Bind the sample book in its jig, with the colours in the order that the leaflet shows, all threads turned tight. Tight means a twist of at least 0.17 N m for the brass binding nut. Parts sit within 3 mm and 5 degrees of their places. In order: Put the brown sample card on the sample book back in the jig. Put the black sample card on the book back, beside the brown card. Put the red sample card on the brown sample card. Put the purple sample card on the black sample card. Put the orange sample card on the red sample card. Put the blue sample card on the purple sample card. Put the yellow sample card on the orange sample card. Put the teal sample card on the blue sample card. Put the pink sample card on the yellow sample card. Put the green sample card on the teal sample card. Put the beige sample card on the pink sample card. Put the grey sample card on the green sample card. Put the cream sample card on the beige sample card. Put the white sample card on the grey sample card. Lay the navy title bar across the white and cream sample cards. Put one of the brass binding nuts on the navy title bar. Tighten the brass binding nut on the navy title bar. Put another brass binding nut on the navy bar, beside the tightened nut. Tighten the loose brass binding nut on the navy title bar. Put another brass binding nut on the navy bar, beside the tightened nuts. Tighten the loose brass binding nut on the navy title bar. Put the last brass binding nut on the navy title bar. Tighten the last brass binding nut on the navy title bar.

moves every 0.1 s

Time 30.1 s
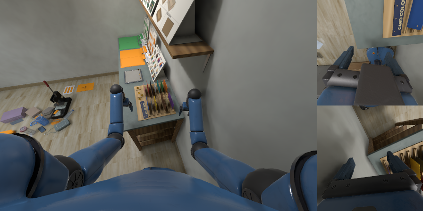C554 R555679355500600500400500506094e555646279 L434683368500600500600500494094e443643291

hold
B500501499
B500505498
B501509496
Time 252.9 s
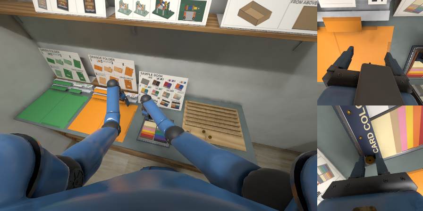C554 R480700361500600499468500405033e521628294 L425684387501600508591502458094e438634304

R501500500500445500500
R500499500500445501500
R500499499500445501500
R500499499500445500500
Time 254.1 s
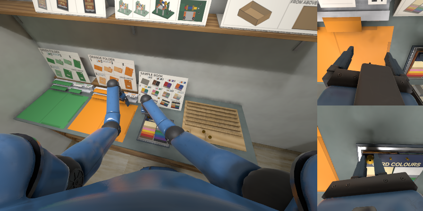C554 R480700361500600499600500497024e521628294 L425684387501600508591502458094e438634304

R500500500500523500500
R500500500500544500500
R500500500501553500500
R500500500500555500500
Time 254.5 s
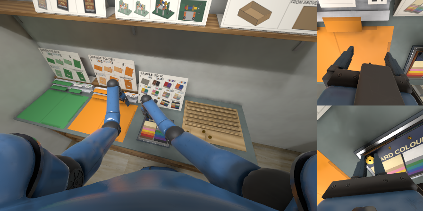C554 R480700361500600500577500436024e522629294 L425684387501600508591502458094e438634304

R500500500500555500500
R500500500500555500500
R500500500500555499500
R500500500500555499500
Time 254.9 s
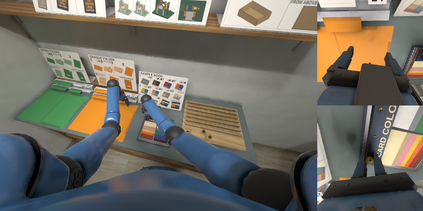C554 R480700361500600500503500400024e521629294 L425684387501600508591502458094e438634304

R500500500500554500500
R500500500500554500500
R500500500500555500500
R500500500500555500500
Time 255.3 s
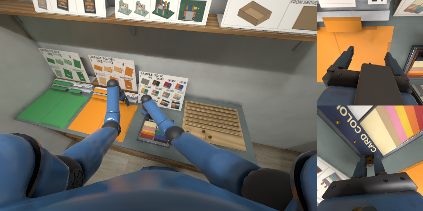C554 R480700361500600500427500431024e522629294 L425684387501600508591502458094e438634304

R500500500500555500500
R500500500500555500500
R500500500500555499500
R500500500500555499500
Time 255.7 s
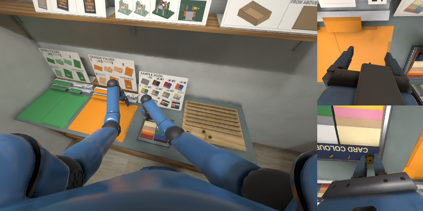C554 R480700361500600500400500509024e522629294 L425684387501600508591502458094e438634304

R500500500500555500500
R500500500500554500500
R500500500500554500500
R500500500500555500500
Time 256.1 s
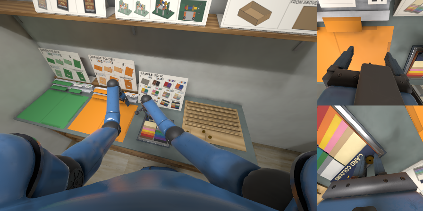C554 R480700361500600500441500580024e522629294 L425684387501600508591502458094e438634304

R500500500500555500500
R500500500500555499500
R500500500500555499500
R500500500500555500500
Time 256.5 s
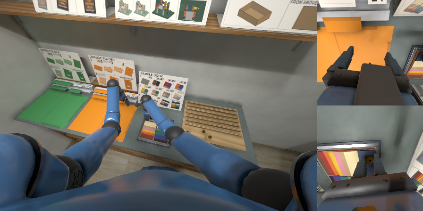C554 R480700361500600500521500598024e521629294 L425684387501600508591502458094e438634304

R500500500500555500500
R500500500500551500500
R500500500500531500500
R500500500500510500500
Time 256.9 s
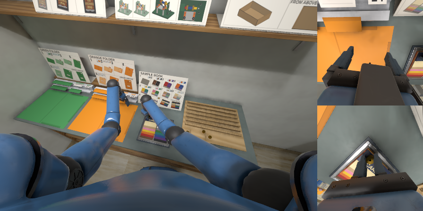C554 R480700361500600500572500569024e521629294 L425684387501600508591502458094e438634304

hold
hold
R500500500500500500510
R500500500500500500509
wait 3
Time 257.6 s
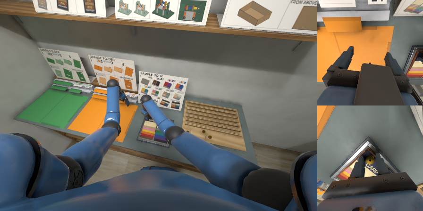C554 R480700361500600500572500569033e521629294 L425684387501600508591502458094e438634304

hold
R500500499500488500500
R500500499500467500500
R500500499500454500500
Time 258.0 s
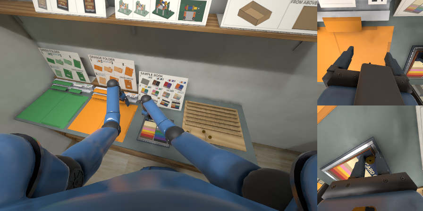C554 R480700361500600500546500589033e521629294 L425684387501600508591502458094e438634304

R500499500500450500500
R500499500500449500500
R500499500500449501500
R500500500500450501500
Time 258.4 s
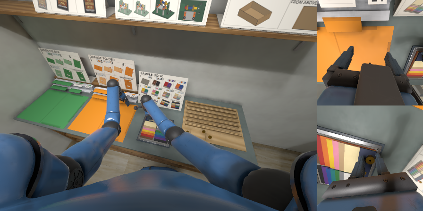C554 R480700361500600500470500595033e522629294 L425684387501600508591502458094e438634304

R500500500500450500500
R500500500500449500500
R500499500500449500500
R500499500500449500500
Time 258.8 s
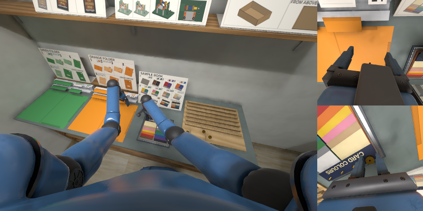C554 R480700361500600500411500546033e522629294 L425684387501600508591502458094e438634304

R500500499500449500500
R500500499500450500500
R500500500500450500500
R500499500500449500500
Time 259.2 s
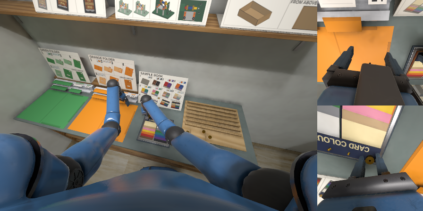C554 R480700361500600500402500479033e521629294 L425684387501600508591502458094e438634304

R500499500500449500500
R500500500500449500500
R500500500500449500500
R500500499500450500500
